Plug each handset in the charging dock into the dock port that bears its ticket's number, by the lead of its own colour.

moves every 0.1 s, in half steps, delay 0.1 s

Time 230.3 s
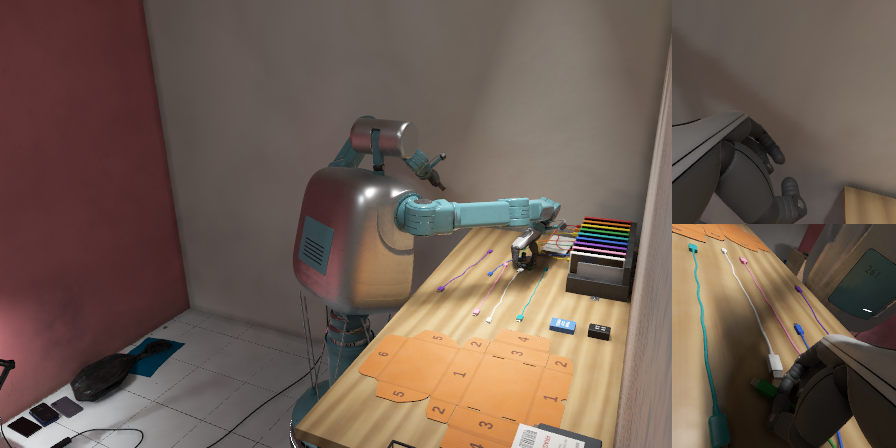C520 R652703678506597477403500476000t518537606i520550608m506544568e630640648 L597655767561579509513500401010t517471606i517435608m506457574e526598789

R503500499500448500500e500476513
R503502499500450500500
R502502501500450500500
R502500501500450500500
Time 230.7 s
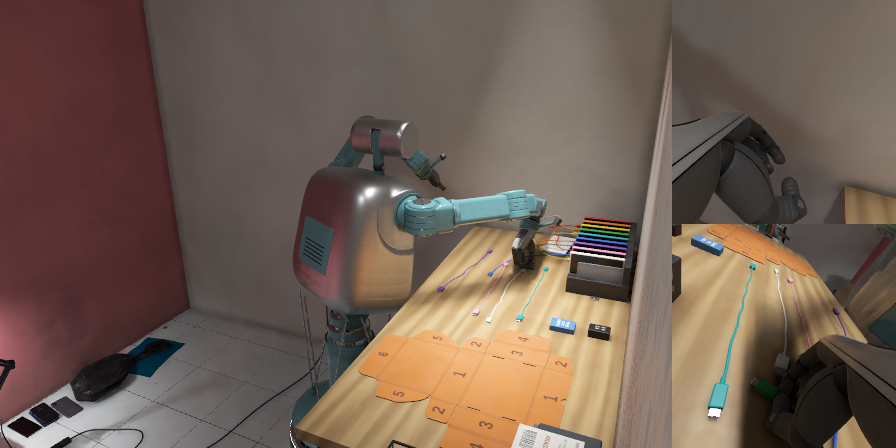C520 R653703678515597481422500438000t518537606i520550608m506544568e629635650 L597655767561579509513500401010t517471606i517435608m506457574e526598789

R503500499500448500500
R504500500500450500500
R503500499500450500500
R502500501500454500500
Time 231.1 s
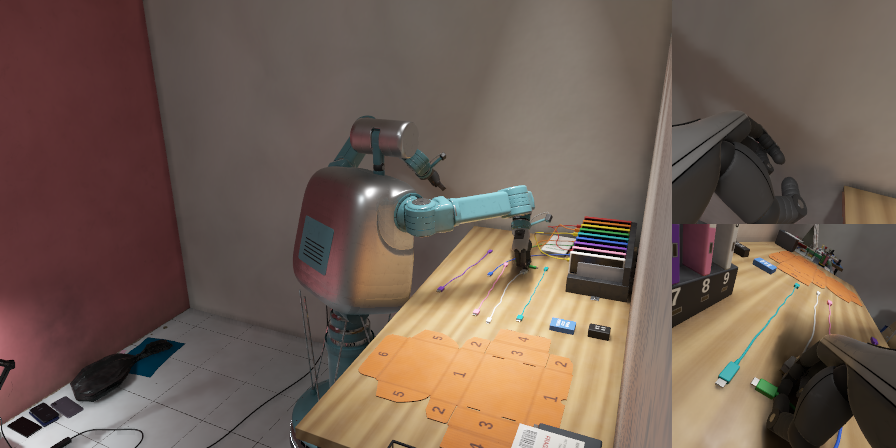C520 R654703679520597487447500416000t518537606i520550608m506544568e630632648 L597655767561579509513500401010t517471606i517435608m506457574e526598789

R504500502500460500500
R504502500500466500500
R504500500500470500500
R502500501500476500500
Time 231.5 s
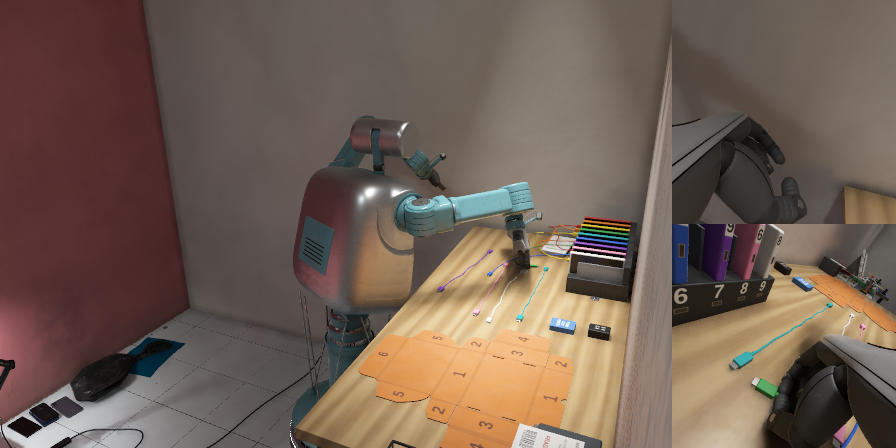C520 R655703679523597494475500403000t518537606i520550608m506544568e630629646 L597655767561579509513500401010t517471606i517435608m506457574e526598789

R504500502500482500500
R504500502500486500500
R505500503500490500500
hold
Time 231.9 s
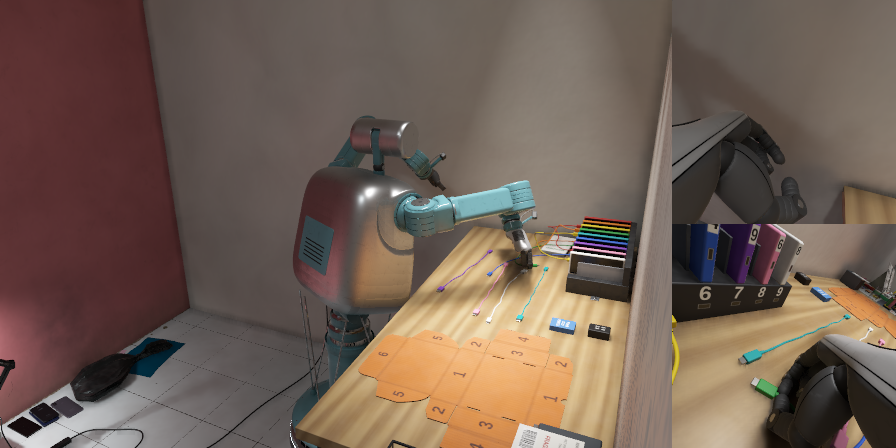C520 R656703680524597497489500401000t518537606i520550608m506544568e630628645 L597655767561579509513500401010t517471606i517435608m506457574e526598789

hold
hold
Ri500499498m500500501
Rt500499500i499503500m500500503
Rt500497500i499509500m500500505
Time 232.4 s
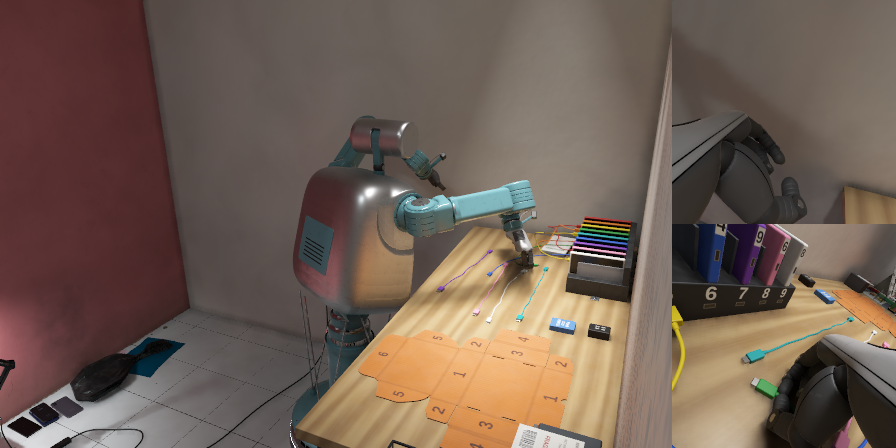C520 R656703680524597498491500400000t518537606i520551608m506543568e630628645 L597655767561579509513500401010t517471606i517435608m506457574e526598789

Rt500495500i498510500m500500502
Rm500500502
Rm500500502
Ri500501500
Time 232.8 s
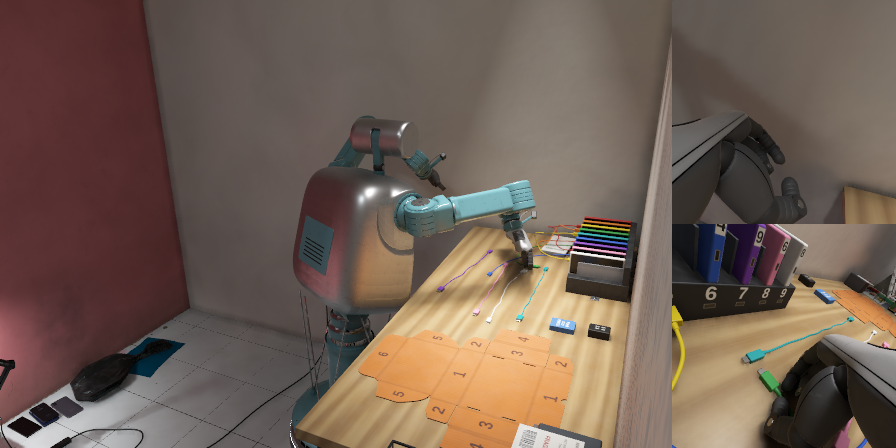C520 R656703680524597498491500400004t518533606i518561608m506543572e630628645 L597655767561579509513500401010t517471606i517435608m506457574e526598789

Rm500500502
R499494502t500496500i500504500
R496480503
R494470503498504495500i499504500
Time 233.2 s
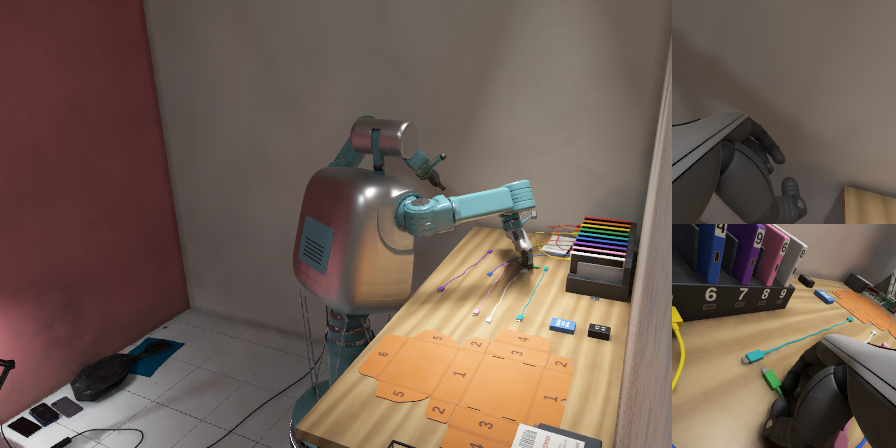C520 R656702680524597498491500400007t518531606i518563608m506543574e630628645 L597655767561579509513500401010t517471606i517435608m506457574e526598789

R491474504499514486500
R489482508496524478500e492488523
R491484509493530471500
R490486510490532468500
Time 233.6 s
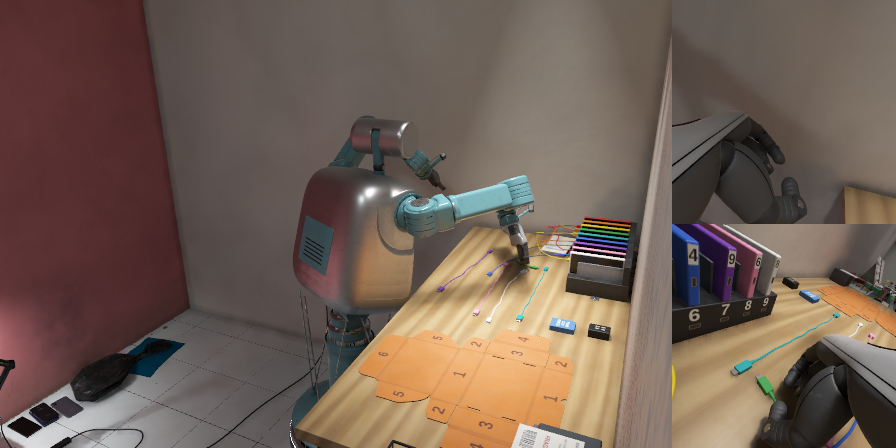C520 R654697681535593492479500402010t518529606i517566608m506543574e629625647 L597655767561579509513500401010t517471606i517435608m506457574e526598789

R485488510490534468500
R483486511489532469500
R481484515489528474500
R484488512491518482500
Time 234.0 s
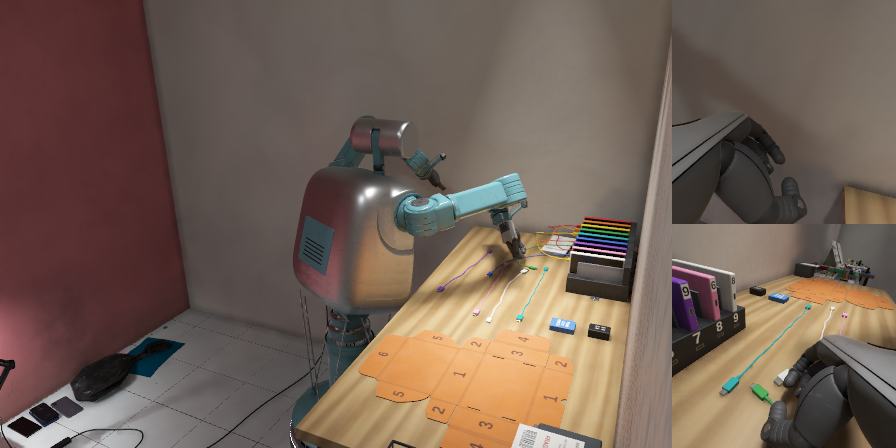C520 R652693683551582475457500410011t518529606i517566608m506543574e627626655 L597655767561579509513500401010t517471606i517435608m506457574e526598789

R491494504
R498498499498502499500
R500500500
hold
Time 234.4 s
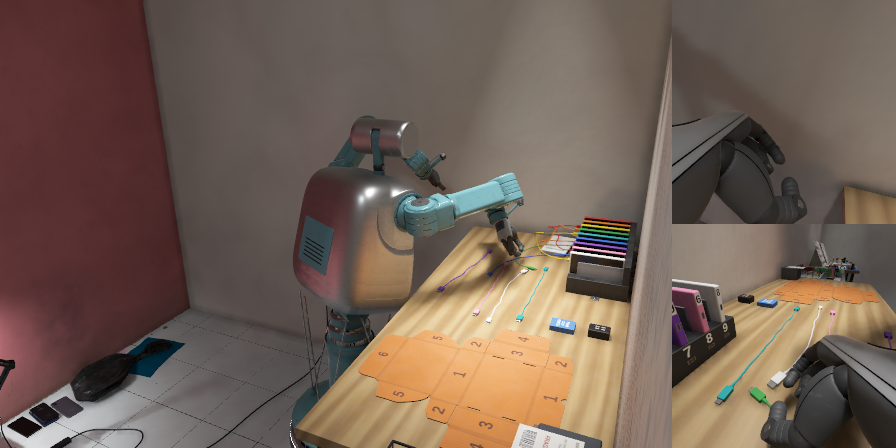C520 R650692683554578470451500413011t518529606i517566608m506543574e625626659 L597655767561579509513500401010t517471606i517435608m506457574e526598789

hold
hold
hold
hold
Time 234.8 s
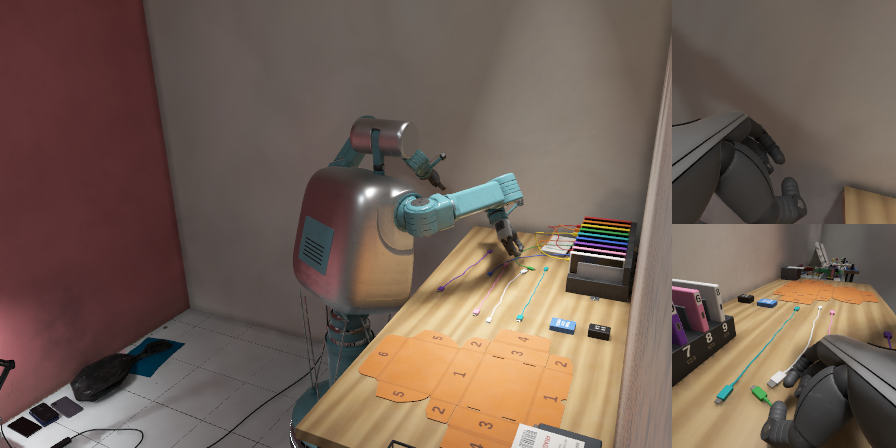C520 R650692684554578470452500413011t518529606i517566608m506543574e625627660 L597655767561579509513500401010t517471606i517435608m506457574e526598789

hold
R501502498500502500500
R507512490500514500500
R515524481500528500500
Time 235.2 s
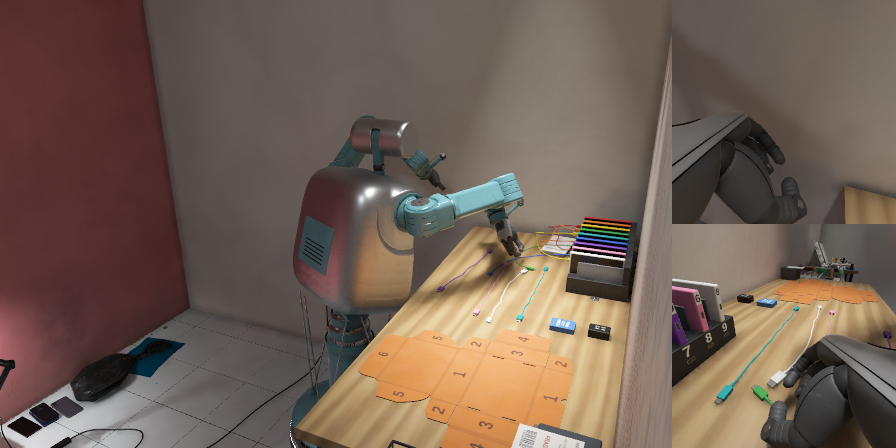C520 R650692683554578469450500413011t518529606i517566608m506543574e625627660 L597655767561579509513500401010t517471606i517435608m506457574e526598789

R515528481502536501500
R513526484502540501500
R511526488500532500500
R509528487500522500500
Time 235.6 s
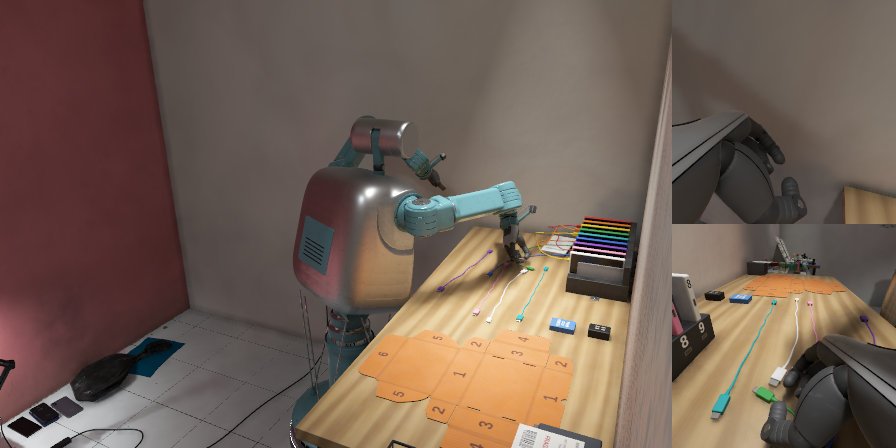C520 R653698679543579457429500429011t518529606i517566608m506543574e625633660 L597655767561579509513500401010t517471606i517435608m506457574e526598789

R507524490500512500500
R506520492
R506512494
R505504491
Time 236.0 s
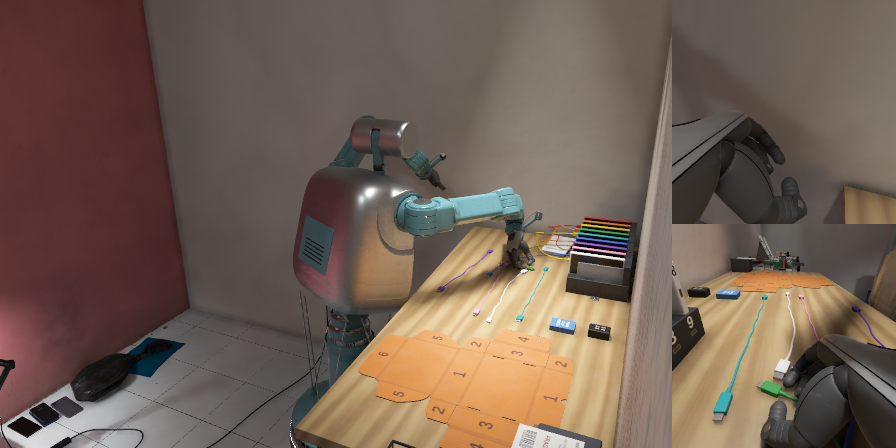C520 R654702677540579453424500435010t518529606i517566607m506543574e624638661 L597655767561579509513500401010t517471606i517435608m506457574e526598789

R507502490
R507502490
R509502491
R508502493
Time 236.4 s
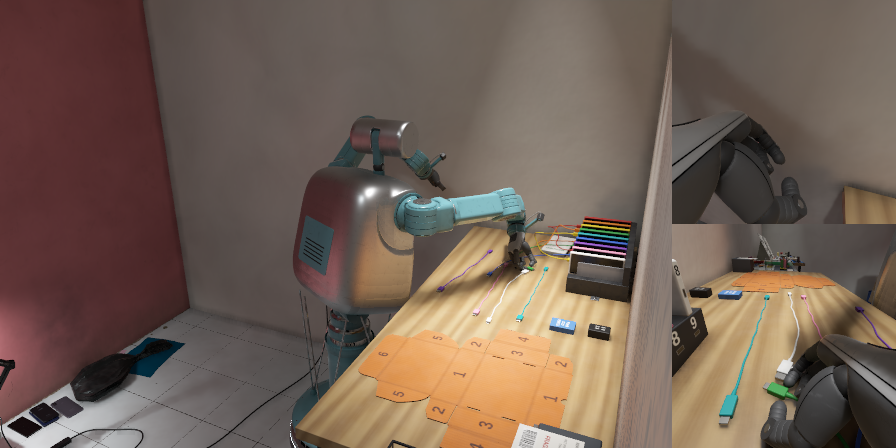C520 R656702675540579453424500435010t518529606i517565607m506543574e625638660 L597655767561579509513500401010t517471606i517435608m506457574e526598789

R506504494t500499501
R502506496t500502501i500498501
Rt500504501i501496501
hold
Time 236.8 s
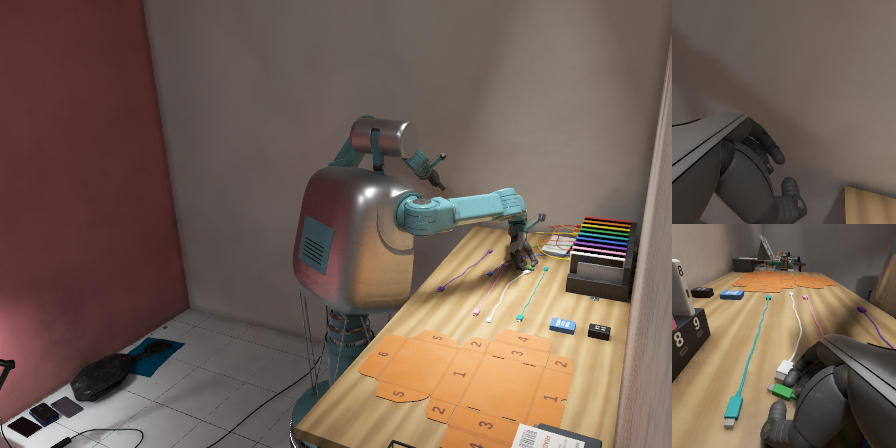C520 R656702674540579453424500435009t518530607i518564608m506543574e625638660 L597655767561579509513500401010t517471606i517435608m506457574e526598789

Rt499504500i500495500
Ri500495500
Rt499502500i500495500
Rt499502500i500495500
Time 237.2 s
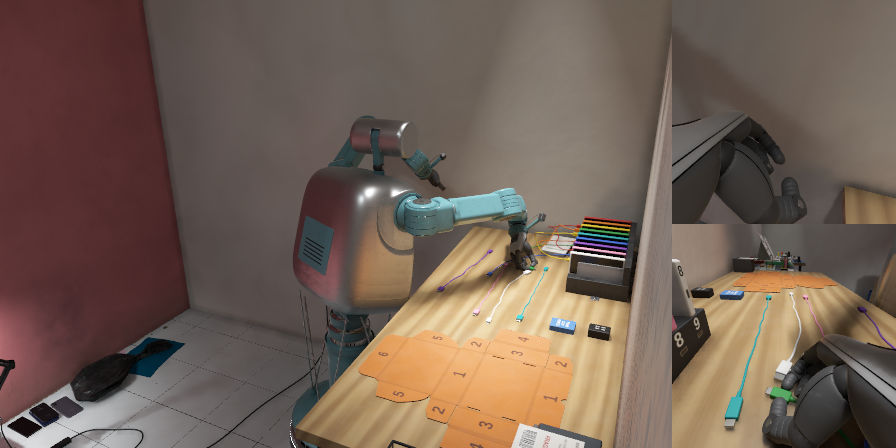C520 R656702674540579453424500435003t518533606i518560608m506543574e625638659 L597655767561579509513500401010t517471606i517435608m506457574e526598789

Rt499498500i500499500
Rt499501499i500499499m500500499
Rt500503498i501497498m500500497
hold
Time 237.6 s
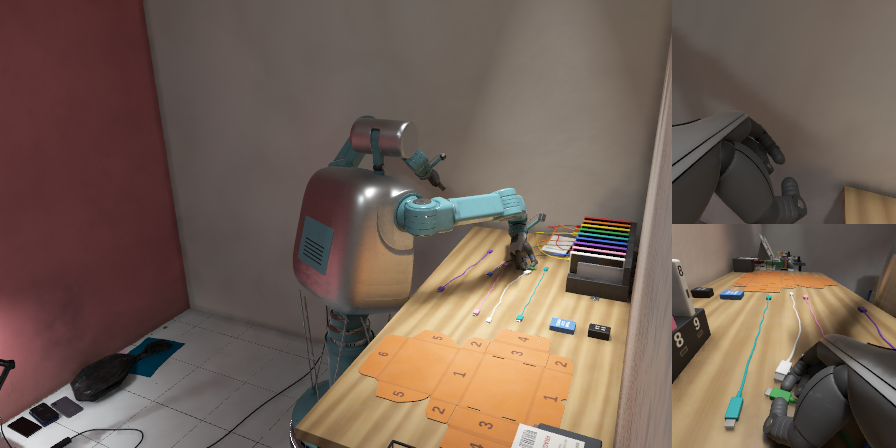C520 R656703674540579453424500435002t518533606i518558607m506543573e625638659 L597655767561579509513500401010t517471606i517435608m506457574e526598789

Rt500504499i501496499m500500497
Ri500496499m500500497
hold
Rm500500497
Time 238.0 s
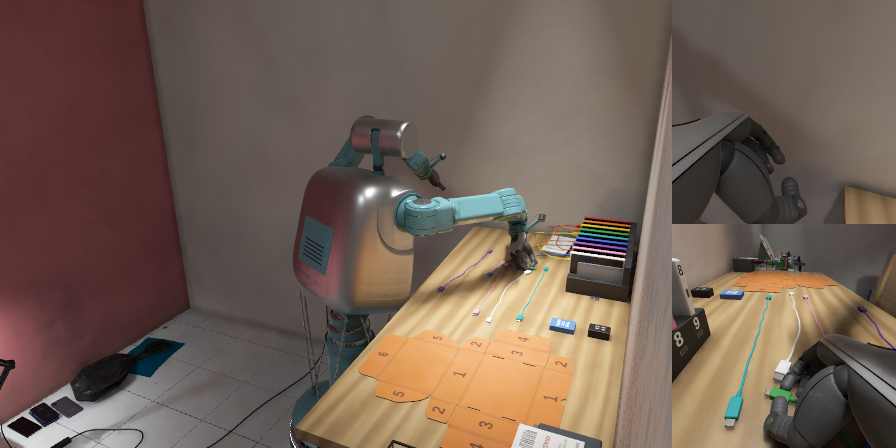C520 R656703674540579453424500435001t518534606i519558607m506543569e625638659 L597655767561579509513500401010t517471606i517435608m506457574e526598789

R501502503t500504498i501495498m500500497
R501490503t500505498i501494498m500500497
R503476504m500500497
R507456504501500498500m500500497
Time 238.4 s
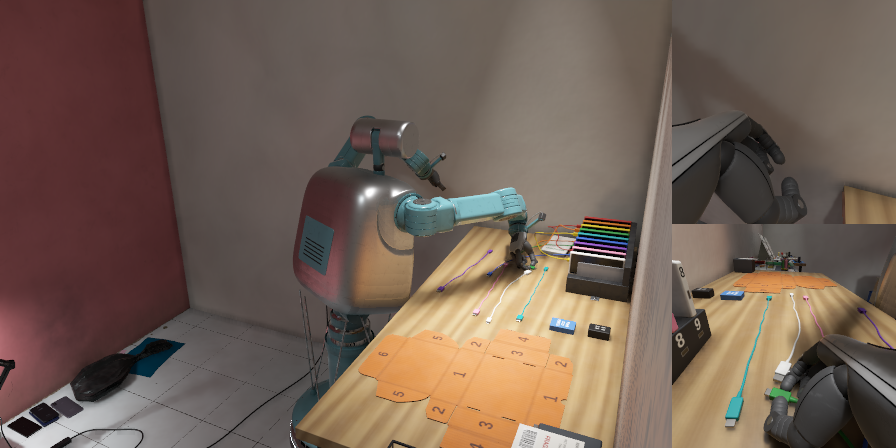C520 R657701674540579453424500435001t518534606i519557608m506543566e625638659 L597655767561579509513500401010t517471606i517435608m506457574e526598789

R511442506502498496500t500503499i501496499e500452500
R517438511511496488500i501497499m500501499
R521442516521494477500m500501501
R524450515530490469500i500497498
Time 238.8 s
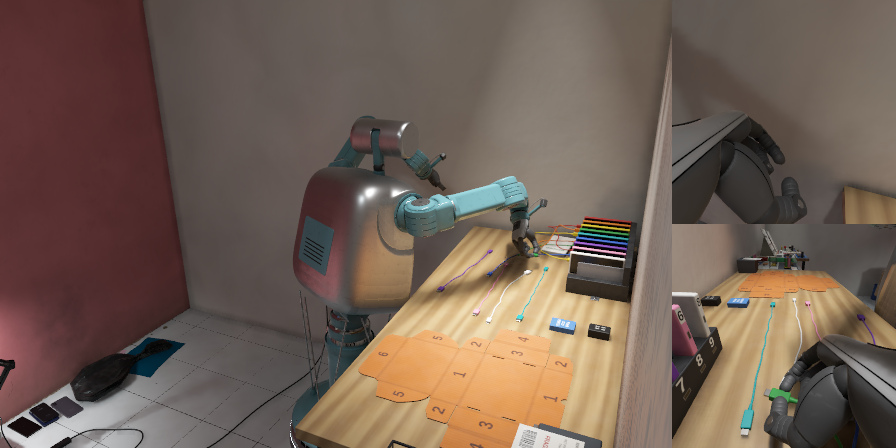C520 R660690677546579459426509434002t518534606i519557608m506544564e626629658 L597655768561579509513500401010t517471606i517435608m506457574e526598789

R526460516537488461500
R527468517542488459500
R526478519545488458500i501496498
R527486517547486459500
